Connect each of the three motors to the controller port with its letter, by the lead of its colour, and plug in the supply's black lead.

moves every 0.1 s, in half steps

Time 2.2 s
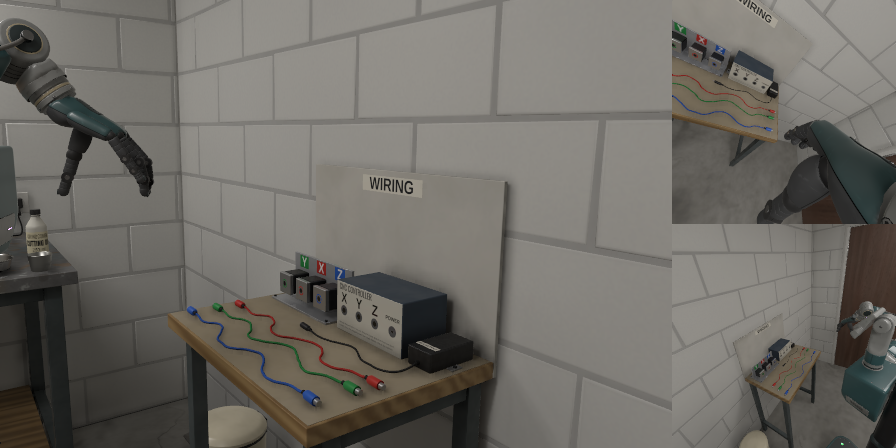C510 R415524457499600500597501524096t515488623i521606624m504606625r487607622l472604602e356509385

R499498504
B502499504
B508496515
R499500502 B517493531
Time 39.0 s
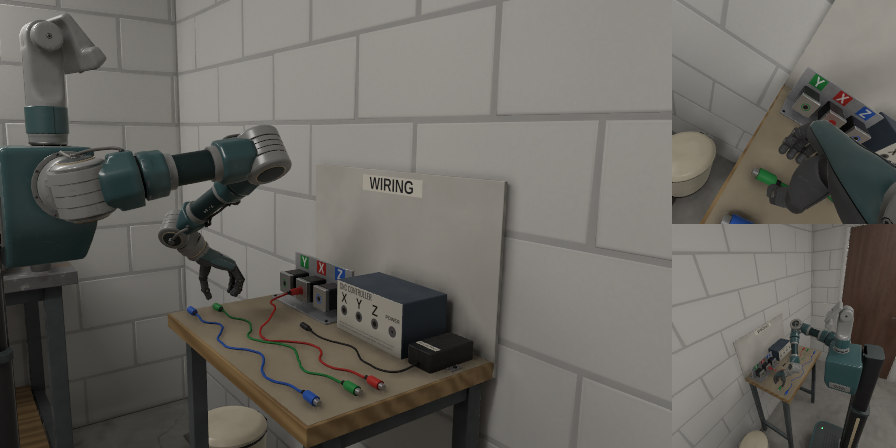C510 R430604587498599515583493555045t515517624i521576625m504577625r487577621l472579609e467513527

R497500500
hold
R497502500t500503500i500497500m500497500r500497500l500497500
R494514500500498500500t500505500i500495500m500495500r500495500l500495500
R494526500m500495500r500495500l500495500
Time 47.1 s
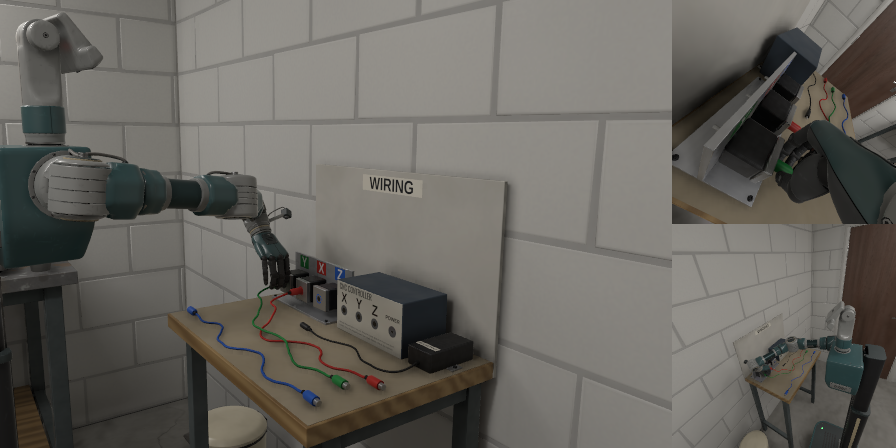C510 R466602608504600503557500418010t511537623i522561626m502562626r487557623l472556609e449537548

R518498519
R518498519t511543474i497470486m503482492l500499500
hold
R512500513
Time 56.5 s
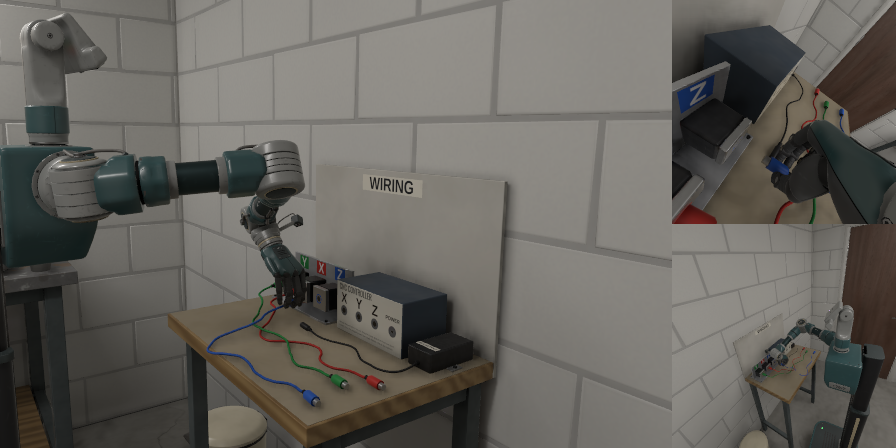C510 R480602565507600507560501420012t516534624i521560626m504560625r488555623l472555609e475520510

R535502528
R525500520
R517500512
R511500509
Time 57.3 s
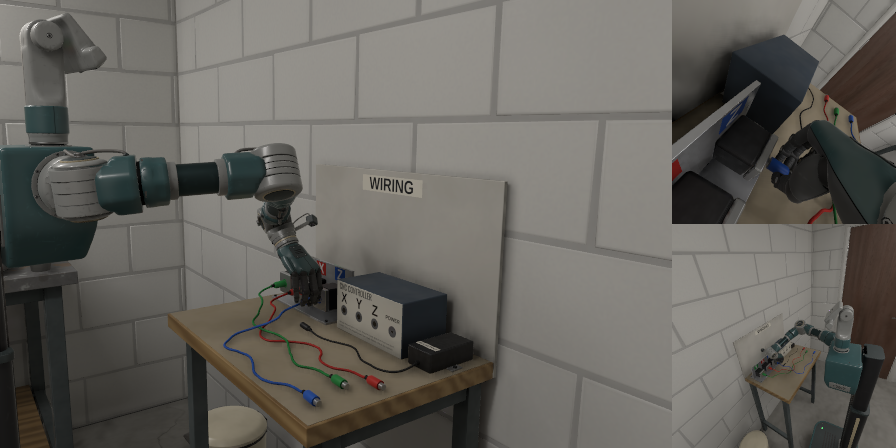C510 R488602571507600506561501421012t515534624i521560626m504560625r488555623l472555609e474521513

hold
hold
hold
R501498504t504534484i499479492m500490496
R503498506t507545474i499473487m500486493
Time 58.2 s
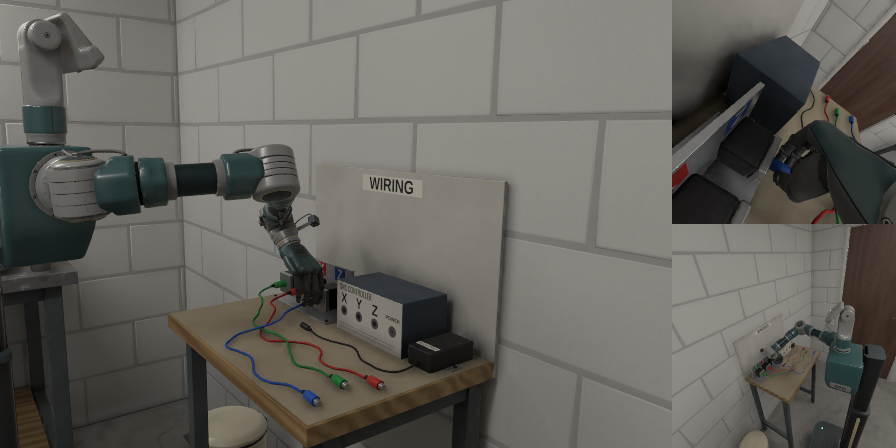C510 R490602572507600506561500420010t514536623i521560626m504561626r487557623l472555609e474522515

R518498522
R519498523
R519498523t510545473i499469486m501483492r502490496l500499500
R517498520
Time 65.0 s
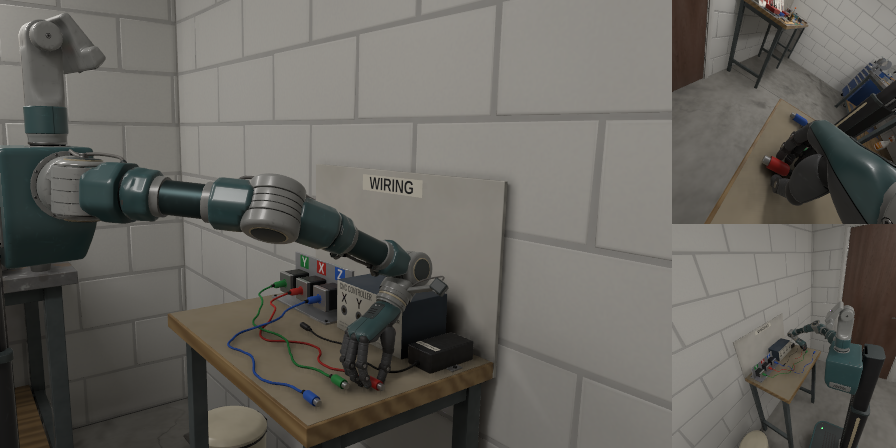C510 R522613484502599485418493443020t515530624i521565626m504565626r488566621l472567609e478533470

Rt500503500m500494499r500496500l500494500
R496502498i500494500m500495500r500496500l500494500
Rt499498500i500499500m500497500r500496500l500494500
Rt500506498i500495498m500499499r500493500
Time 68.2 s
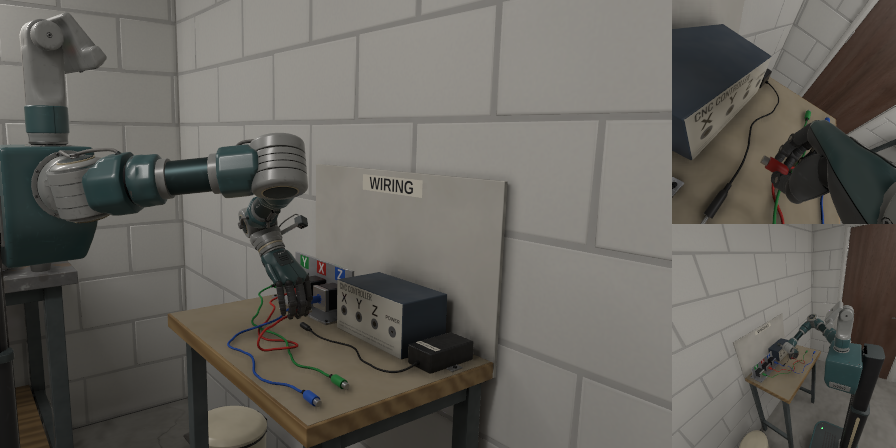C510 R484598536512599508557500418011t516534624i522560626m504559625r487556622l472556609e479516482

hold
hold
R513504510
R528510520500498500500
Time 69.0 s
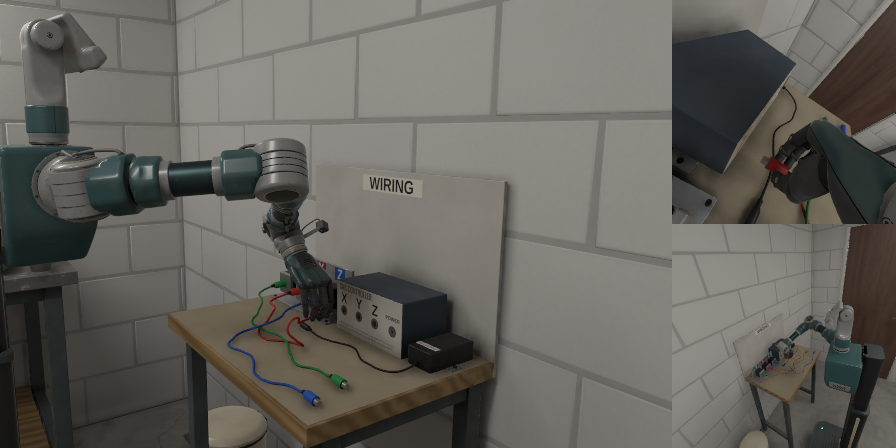C510 R497602544509599508558501419011t516534624i522560626m504559625r487556622l472556609e479518487

R535502528
R525500520
R515500513
R510498507
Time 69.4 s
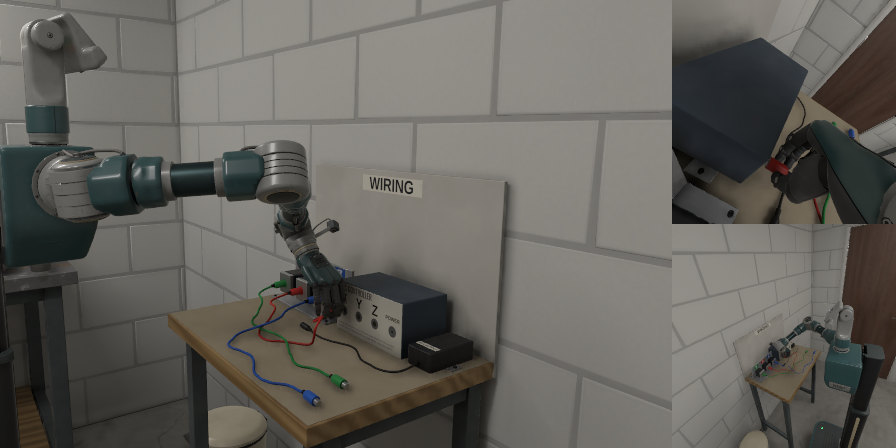C510 R502602548509599508558501419011t516534624i522560626m504559625r487556622l472556609e479519491

R506498506
R506498506
R504498504
R504498504
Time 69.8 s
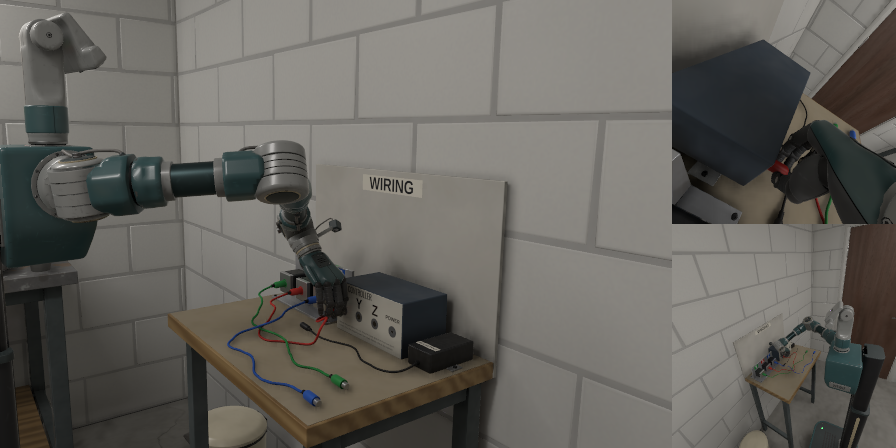C510 R504602549509599508558501419011t516534624i522560626m504559625r487556622l472556609e479519492

hold
Rt502522492i498486495r501495498l500499500
R501498504
hold
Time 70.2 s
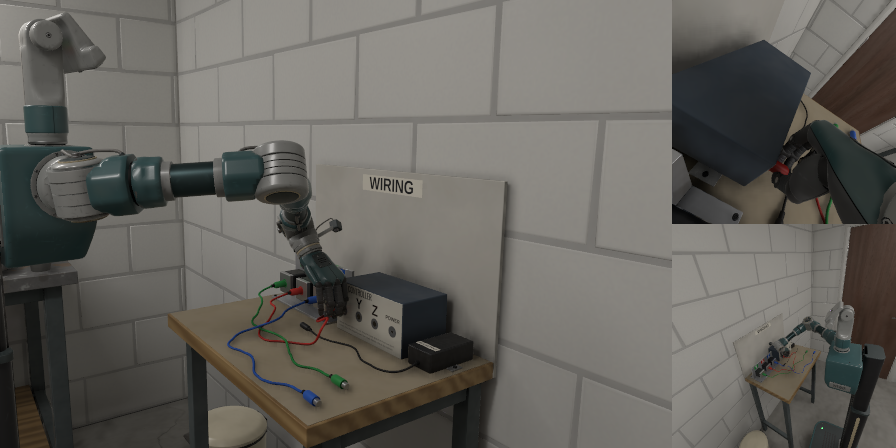C510 R504602549509599508558501419011t515534624i520560626m504559625r487556622l472555609e479519492

hold
hold
R503498503t504534484i500479491m501490495r501494498
R504498504t506544474i499473487m501486493r501492497
R505498509t506545474i499472487
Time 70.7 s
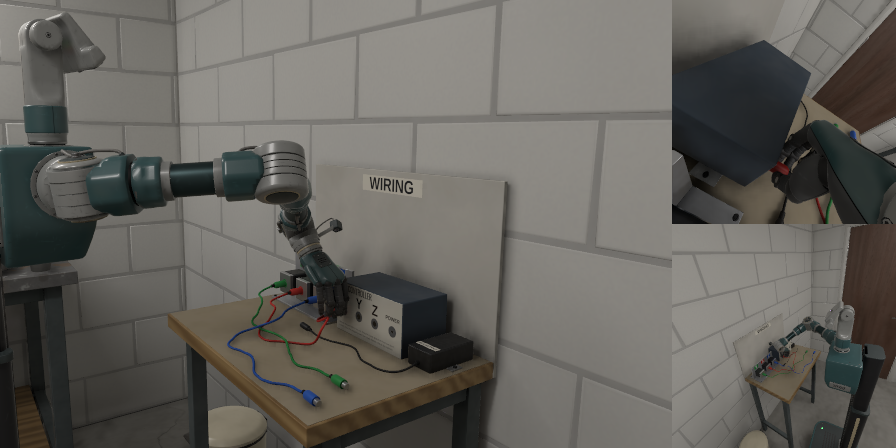C510 R504602549509599508558501419010t516534624i523559626m504559625r487556622l472555609e479520493

R508498514t506545473m501486493
R511498517m501485493l501499500
R515498519t507545473i499471486m501484493
R518498522
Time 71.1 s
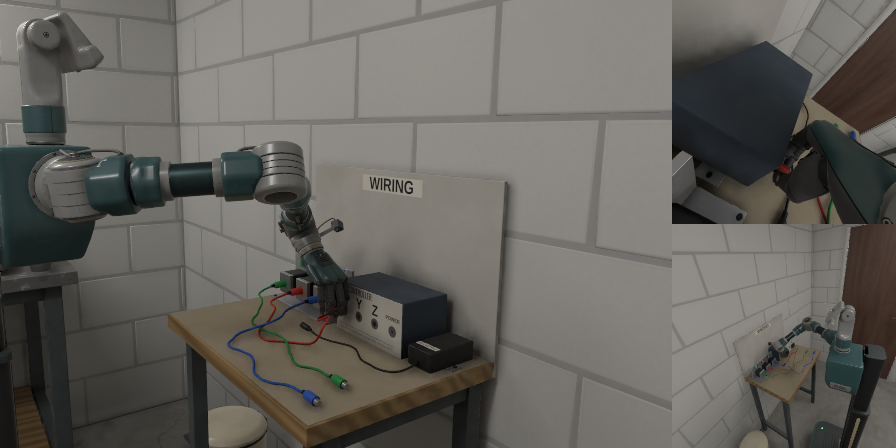C510 R505602550509599507558501419010t514535623i520560626m504560626r487555622l473554609e479520494

R519498523
R515500522t508545473i499469486m501483492r502492497l500499500
R517500523
hold
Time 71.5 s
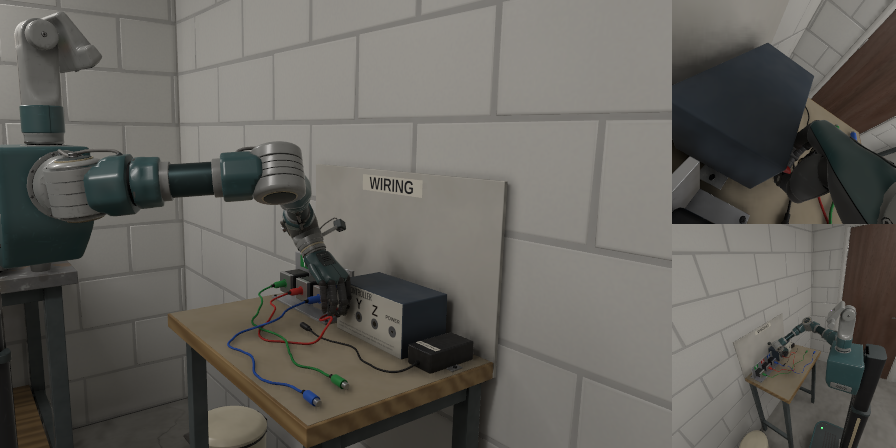C510 R506602551509599507558500418010t512535623i520560627m504560626r487555622l473553609e478520496

R514500520
R504500510
R494500500t511546472i499468484m501481491l500499500
R492500494
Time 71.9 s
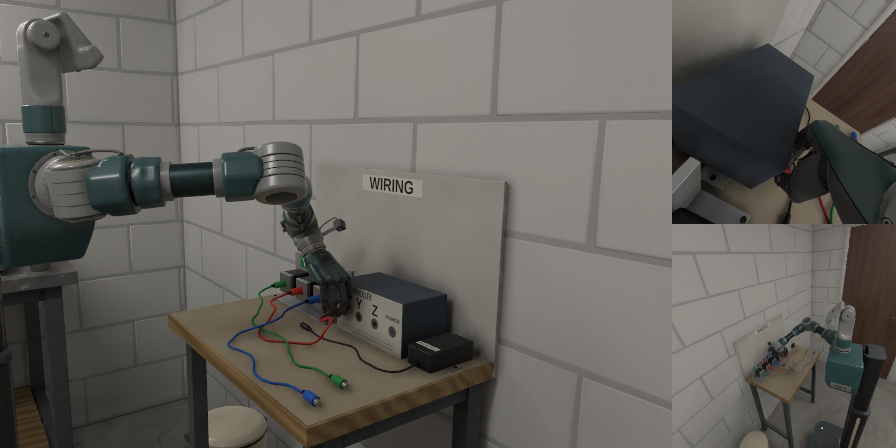C510 R506602551509599507558501419010t512536623i521560627m505560626r488554622l473553609e479520495

R487500493
R487500493
hold
hold
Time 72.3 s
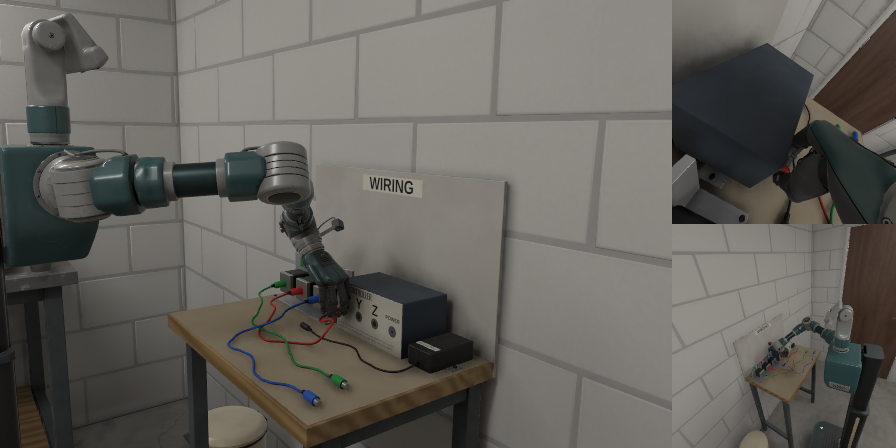C510 R505602551510599508558501419010t514535624i521560627m508560626r488553622l473552609e479520493

R493500498t508545474i498469485m497482492
R494500500t505533484i499479490m497489494r500501498l498506501
R494500500t502505497i500500497m498504498r500510499l498514501
R493498498t501485501i500514499m500512499r499521500l499522500
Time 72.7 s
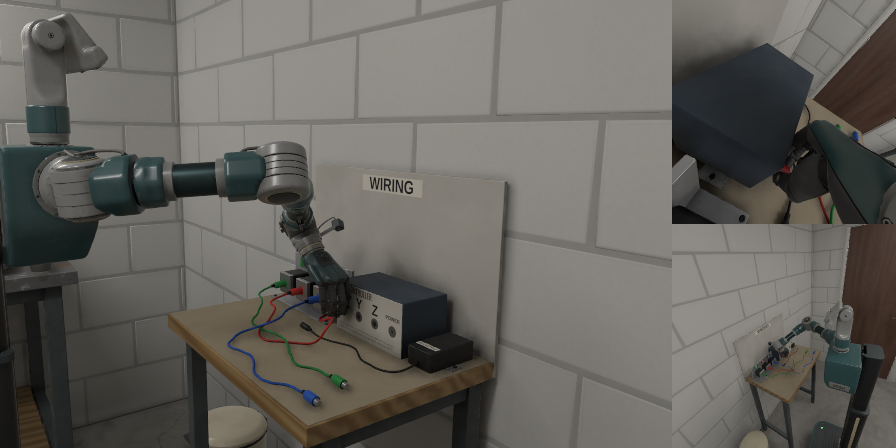C510 R505602551510599508558501419011t514535624i522561626m504561626r488556621l471557610e479520493

R487480493t501481501i500516499m500514499r500519500l501519499e499482493
R479458487t500479501i499516500m500515500r500515500e499474482
R462446472500502500500t500491500i499507500m500508500l501507499e499474467
R451450458500508500500t500498500i499501500m500503500r500502500e499478456
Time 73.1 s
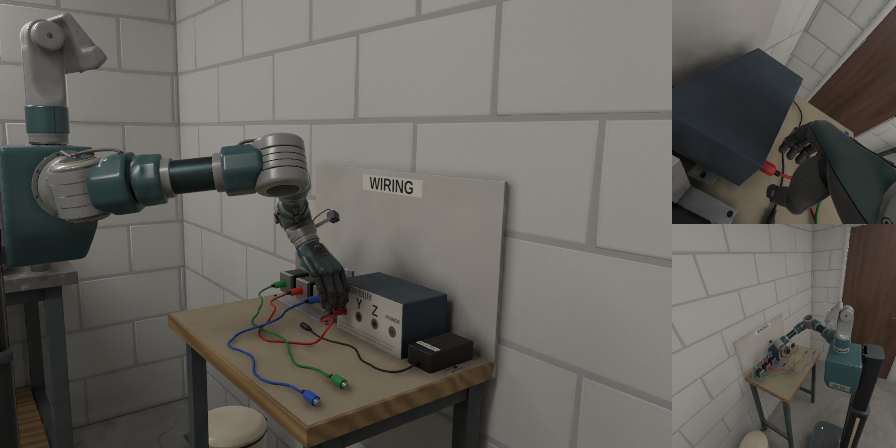C510 R501595547510599508558501418047t515516624i521578625m504577625r488577621l472576609e479515489

R463468438499526499500t500502500m500499500e499488456
R482488426497544500500e499500459
R497504425496554501500i500499500e501512463
R506510428497556500500e501516466
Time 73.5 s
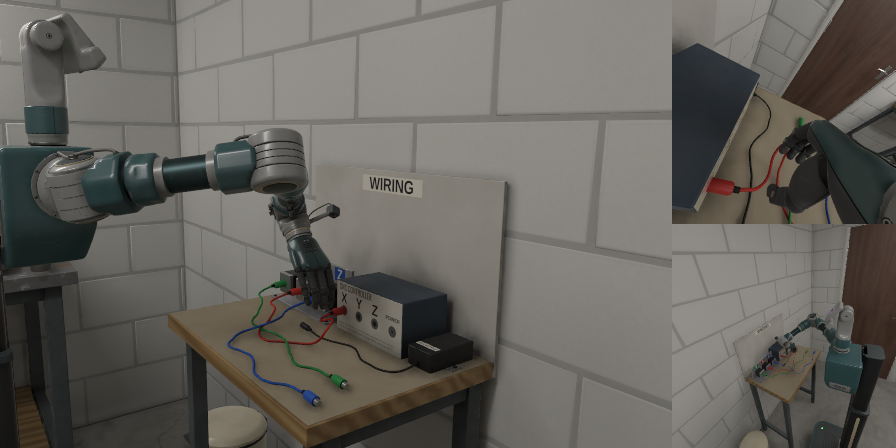C510 R497591533512599504534500406044t515517624i521577625m504576625r488576621l472578609e479514480

R509512428497556500500e499514465
R510510429497556500500
R510510429497556500500
R510512429496556501500
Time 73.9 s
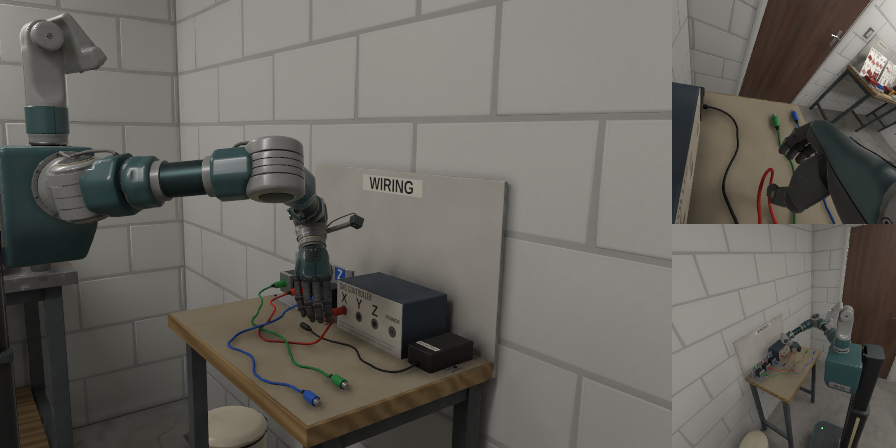C510 R500594518512599497494498400044t515517624i521576625m504576625r488576621l472579609e478517472

R510512429497556500500
R511512431497556500500
R511516431497554500500
R511520431497554500500
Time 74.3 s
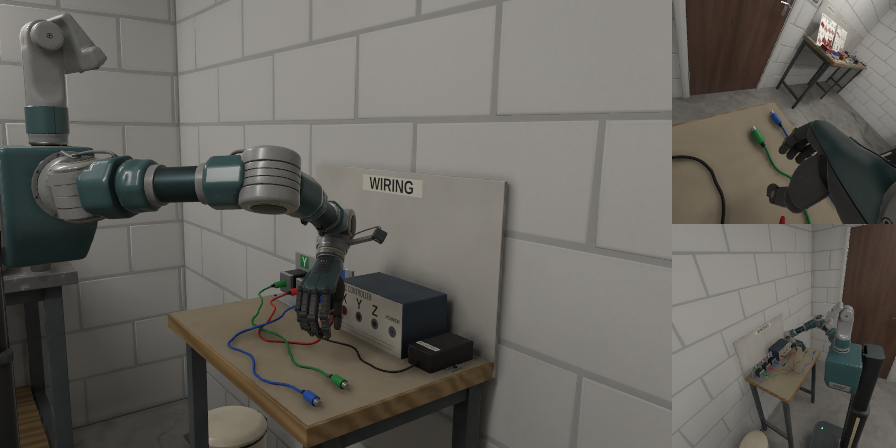C510 R502597503508599490454495411044t515517624i521576625m504576625r488576621l472579609e477521464

R510522432497554500500
R510522435497550500500
R510520444497542500500e493510479
R507518455499536499500e497504489
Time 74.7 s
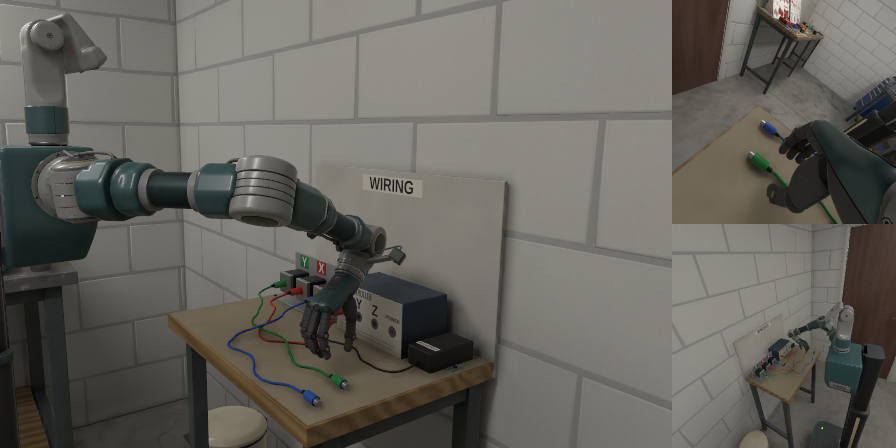C510 R505602489504599486426493433044t515517624i521576625m504576625r488576621l472579609e475524457

R503512469499526499500e499506493
R502508479499518499500
R499504487
hold
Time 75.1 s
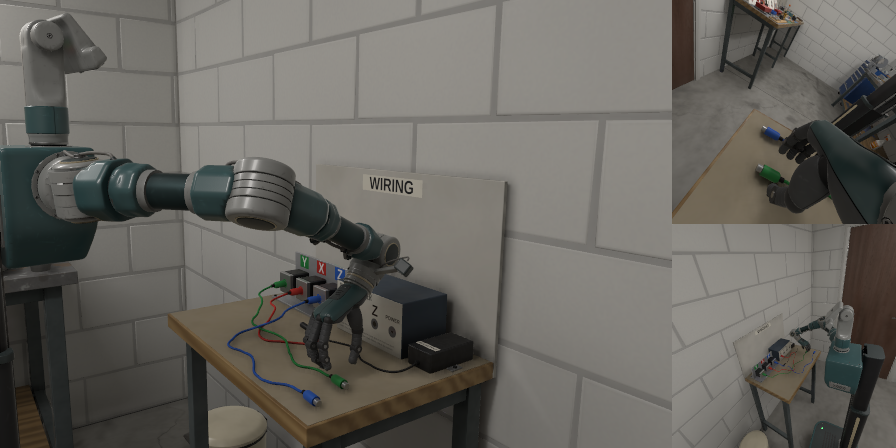C510 R506604484502599485417493445044t515517624i521576625m504576625r488576621l472579609e475525455

R497498500500500500500
hold
hold
R496512501t500503500i500497500m500497500r500498500l500496500
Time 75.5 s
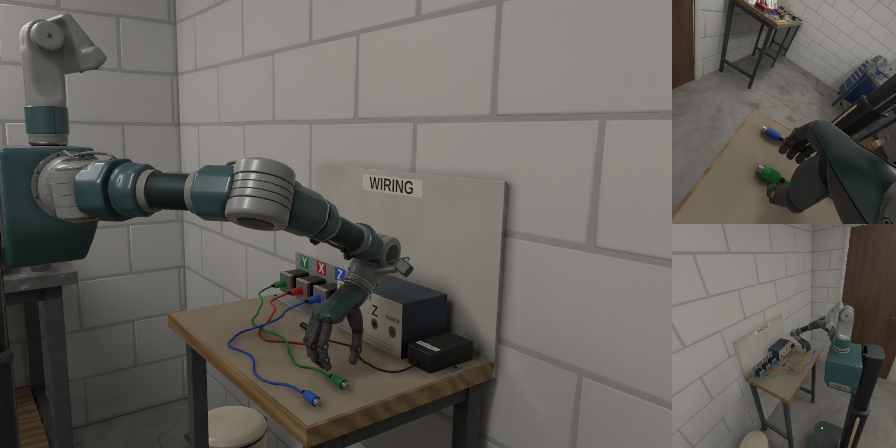C510 R506604484502599485417493445044t515517624i521576625m504576625r488576621l472579609e475525455

R496526501t500505500i500495500m500495500r500495500l500494500
R494532500501500501500i500495500m500495500
R493530501501498501500t500504500i500495500m500495500r500495500l500496500
R496524501t500499500i500499500m500499500
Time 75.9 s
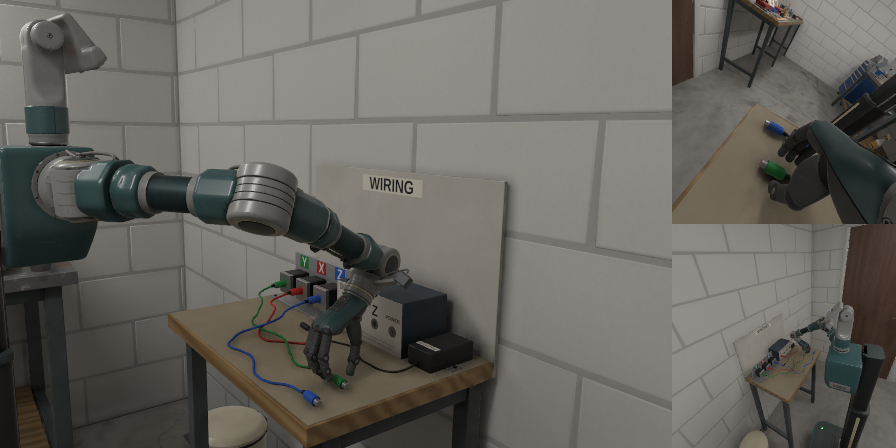C510 R506610484501599485417493445034t515522624i521571625m504571625r488571621l472573609e475527457

R496516501t501514497i500492498m500496499
R497512500t500501500i500499500m500499500
R496508498t500511498i500494499m500497499
R496506498t499495502i500503501m500501501
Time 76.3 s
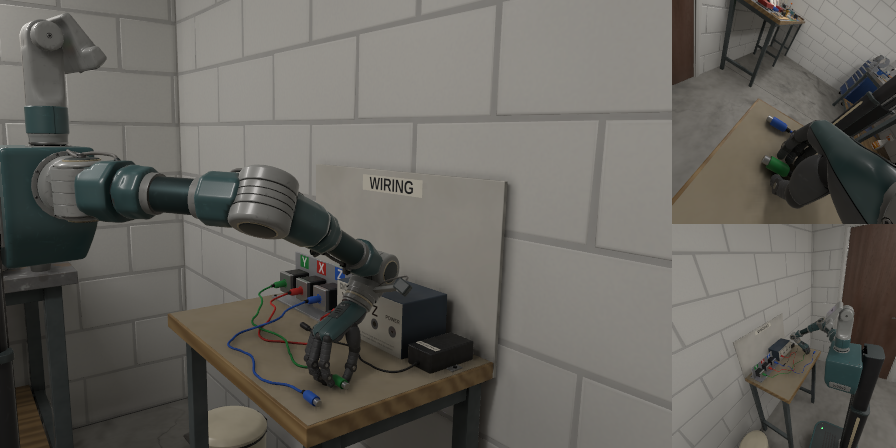C510 R506613484502599485417493444024t516529623i521567625m504568625r488570621l472571609e476528458

Rt499494502
Rt499493502
Rt498492501m500501500
R497506500t499497501i500497500m500497500r500498500l501497500
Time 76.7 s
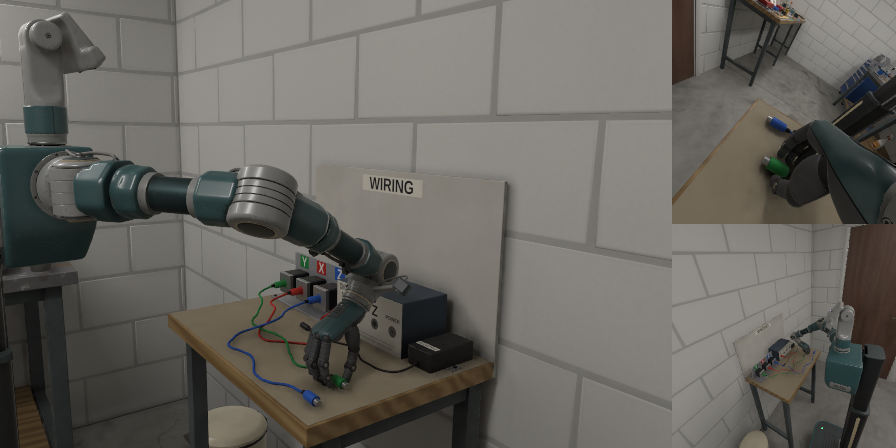C510 R505613484502599486417493444025t516529624i521569625m504569625r488570621l472571609e476528458

R497502500t499501501i500495500m500495500r500496500l501495500
R497498500i500495500l500495500
Rt499502501i500495500m500495500r500496500l500495500
Rt499503500i500495500m500495500r500496500l500495500
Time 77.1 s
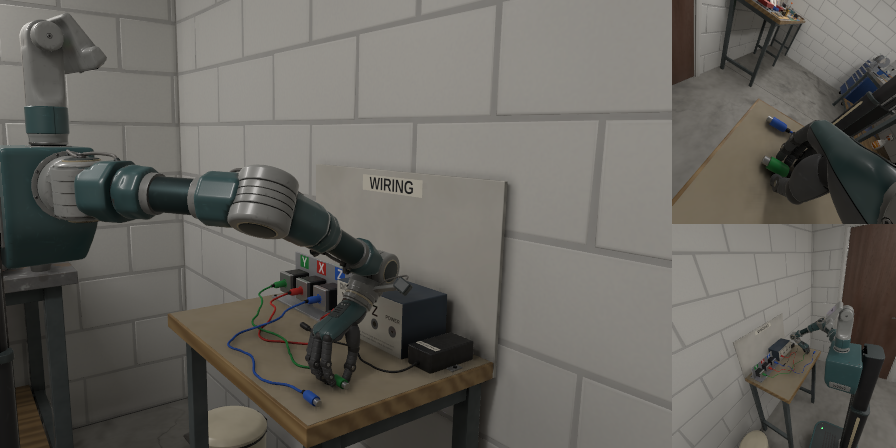C510 R506613484502599486417493444018t516530625i521563626m504563625r488565621l472565609e476528458

Rt499504500i500495500m500495500r500496500l500495500
Rt499505500m500494500r500496500l500495500
Rt500505498i500497499m500499499r500493500l500495500
Rt501514495i500494497m500498498r500493500l500496500
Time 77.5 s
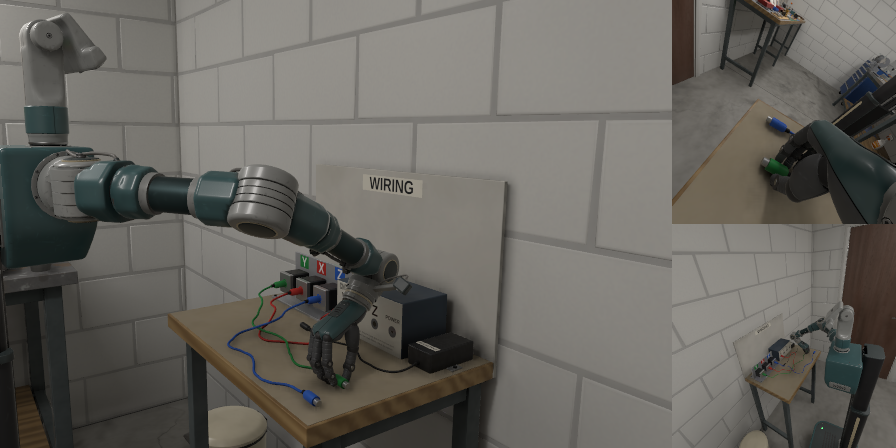C510 R506612484502599485417493444015t516531625i521560626m504560626r488559621l472559609e476528458

R496498498t502522492i500490496m500496497
R497490500t502523492i499488496m500494498
R496480501m500494498l500499500
R494474506500498500500
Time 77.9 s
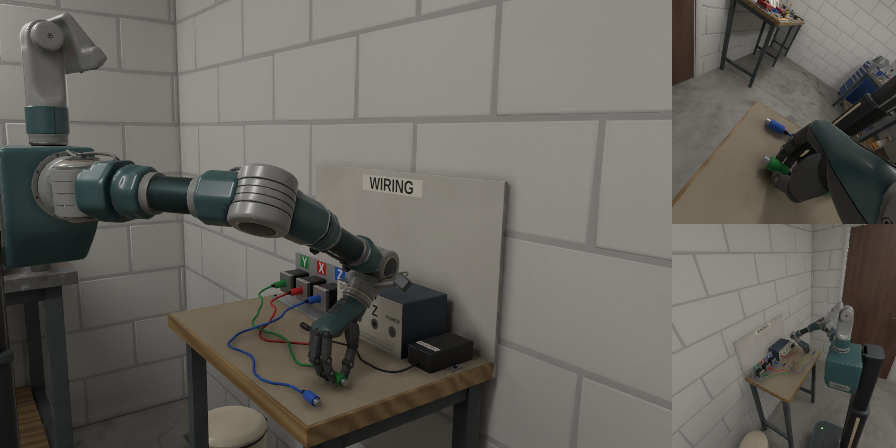C510 R505610484501599485417493444012t516534624i520561626m503561626r488556622l472557609e475528457

R493468510500488500500t501522492i500486495m501493497r500498500l500499500
R490462518501476499500m501492497l500499500
R488460528501462499500
R485464536501452499500
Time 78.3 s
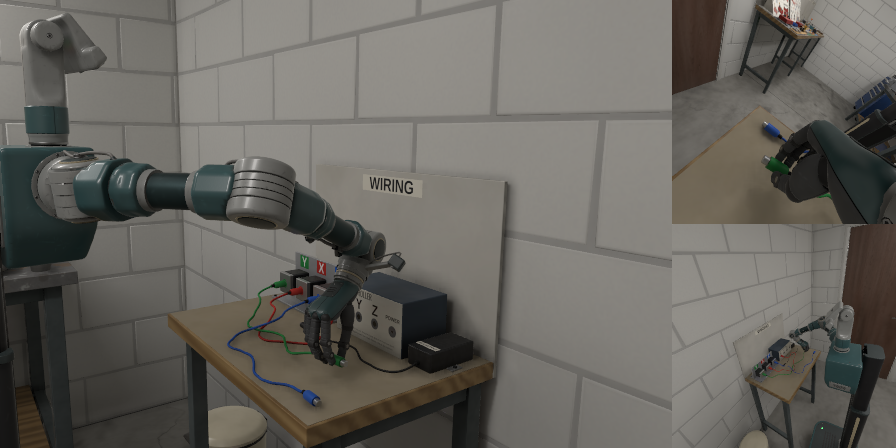C510 R504603489505599487431494428012t516534624i521561626m504561626r488556622l472556609e475525456

R482474545503446500500
R481482549503444500500e507486521
R481488552501442499500e507482524
R479492553501440499500
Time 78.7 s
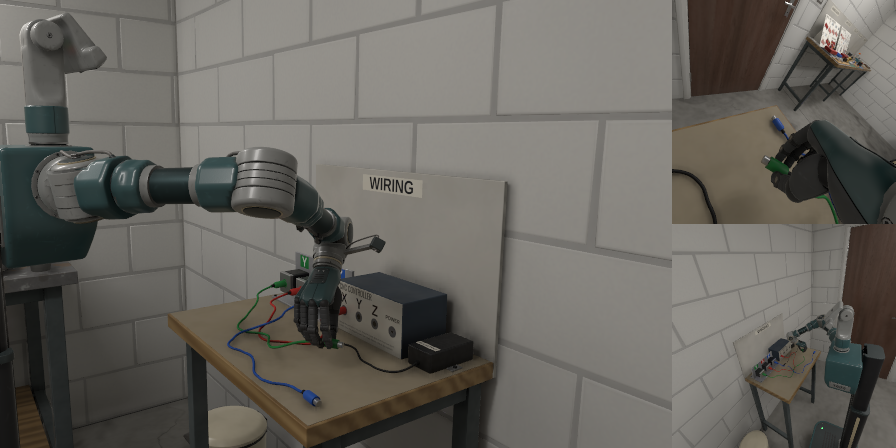C510 R501600499510599492466496406012t516534624i521561626m504561626r488556622l472556609e476521459

R479494553503440500500
R479494553503442500500
R479494553503442500500
R479494553503442500500
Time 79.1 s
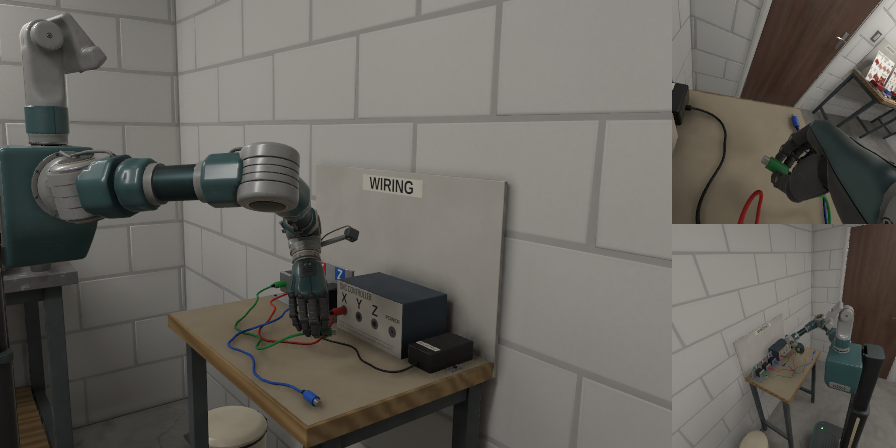C510 R497599511512599499509498400012t516534624i521561626m504561626r488556622l472556609e477519464

R481494552503442497500
R481496549503444497500
R484496544503450500500
R485496536503458500500
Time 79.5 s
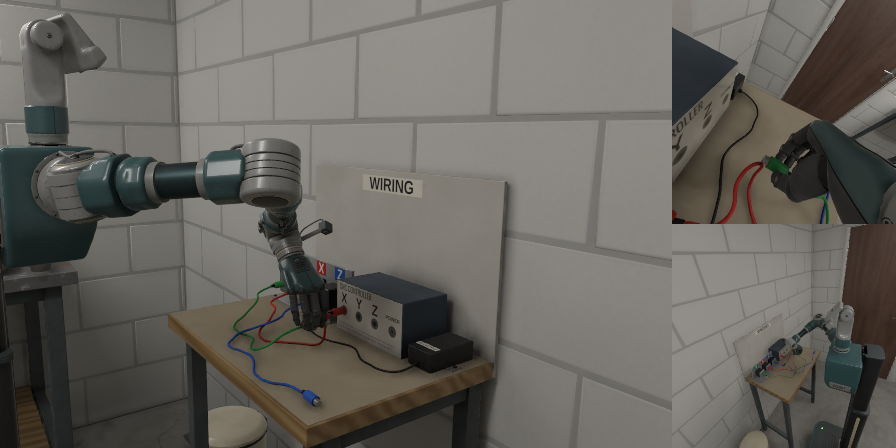C510 R494598521512599506546500411012t516534624i521561626m504561626r488556622l472556609e477518467

R487496529501468499500e500488508
R490498521501478499500e500490506
R494498511
R497498503500496500500
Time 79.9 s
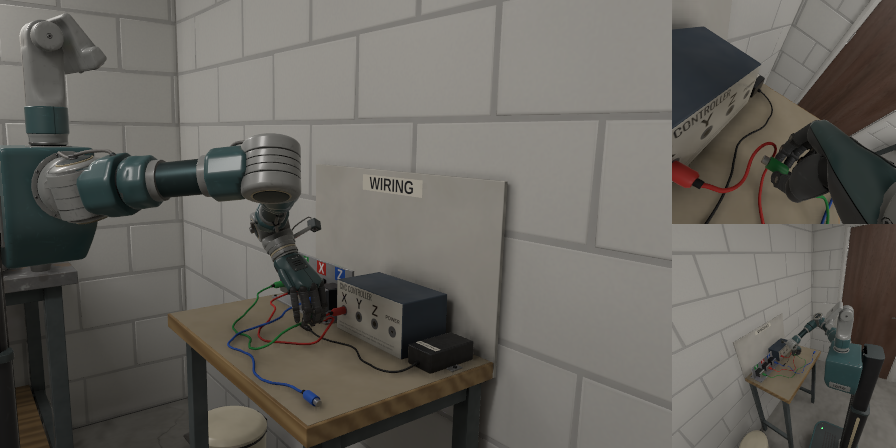C510 R492598524511599508557500418012t516534624i521561626m504561626r488556622l472556609e478516468

hold
hold
R511504509
R528510520501498501500
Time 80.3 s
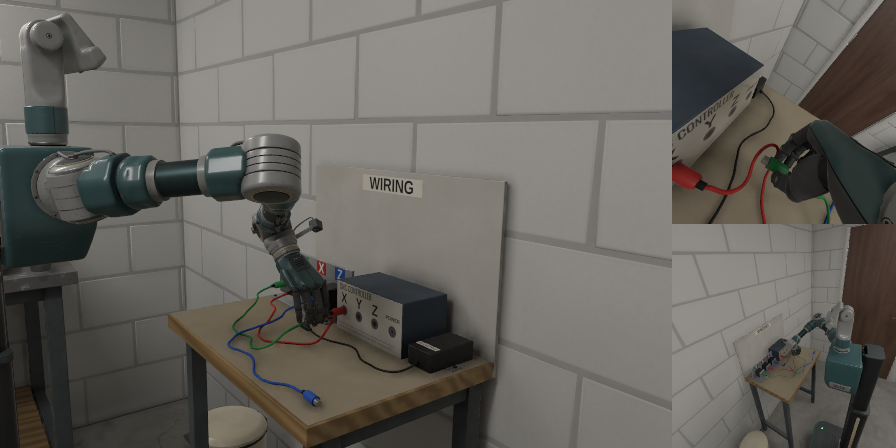C510 R494598526511599508558500419012t516534624i521561626m504561626r488556622l472556609e478516469

R543516531
R550516535503498500500
R552510536501498499500
R546506533
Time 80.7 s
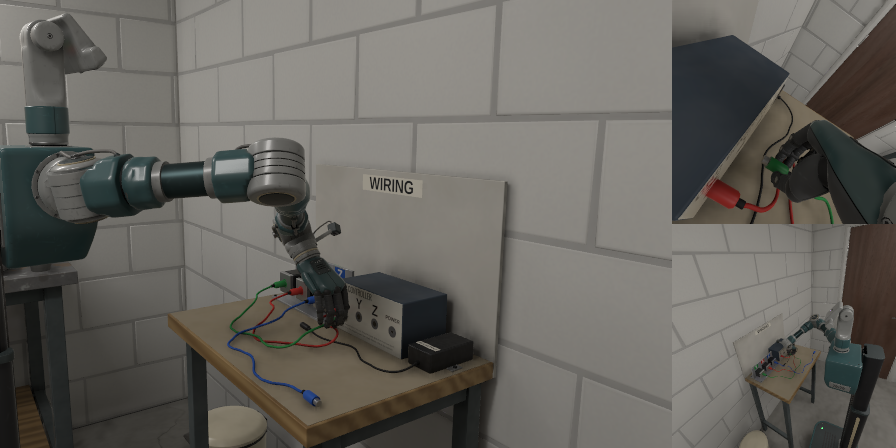C510 R505601533510599509559501420012t516534624i521561626m504561626r488556622l472556609e479518475

R536502526
R525500520
R515498513
R510498507
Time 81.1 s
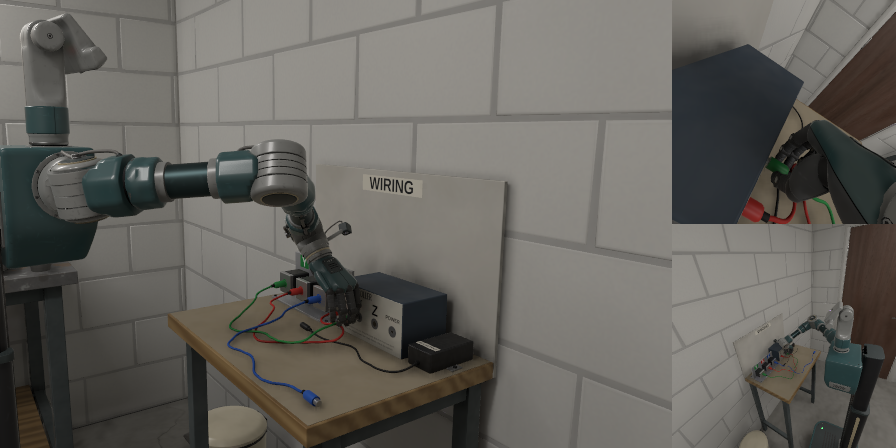C510 R510602537510599509559501420012t516534624i521561626m504561626r488556622l472556609e479519479

R506498506
R506498506
R506498506
R504498504
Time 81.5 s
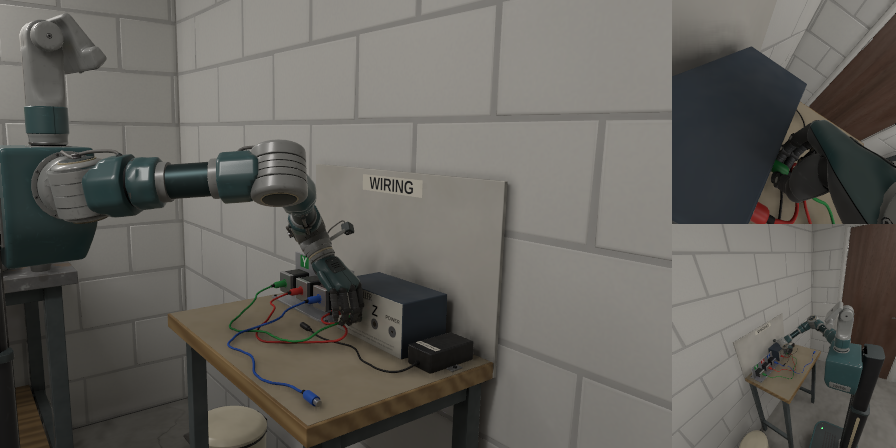C510 R512602538510599509559501420012t516534624i521560625m504561626r488556622l472556609e479519481

hold
Rt502523491i499486495r500497499l500499500
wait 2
R503498503t504534484i499480492m501488495
R503498506t506544474i498473488m501485493
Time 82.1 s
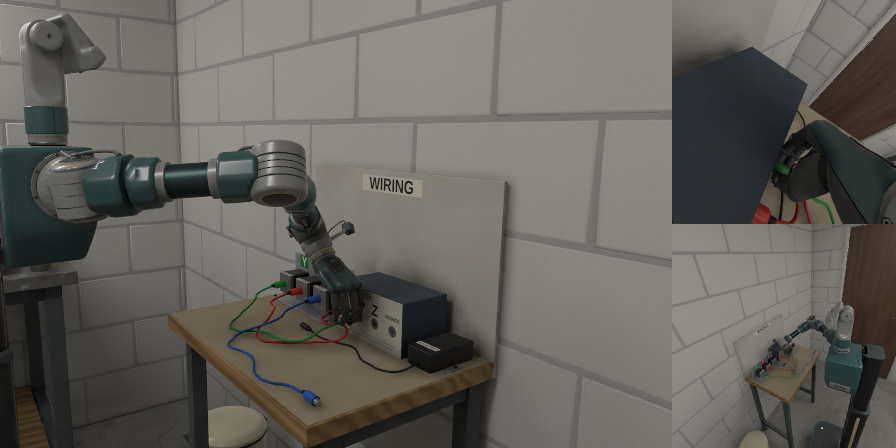C510 R512602538510599509559501420012t516534624i521560625m504561626r487556622l472555609e479519481

R505498509t506545472i498473487
R508498511t506545472i497473487m501484492
R511498514i497472487r500496499l500499500
R512498519t507545473m501483492r501491496
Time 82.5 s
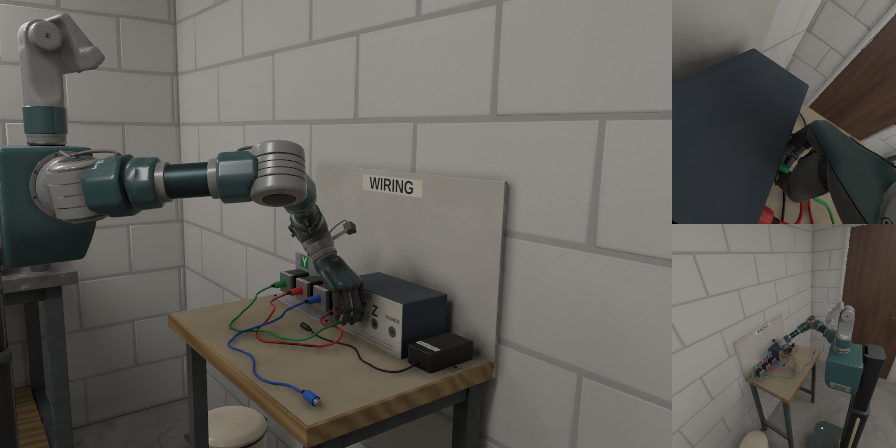C510 R513602539510599509559501419010t515536623i522560626m505561626r487557623l472555609e479519482

R512500519
R515500522i497471486m500482492r502491496l501499500
R517500523
R517500523
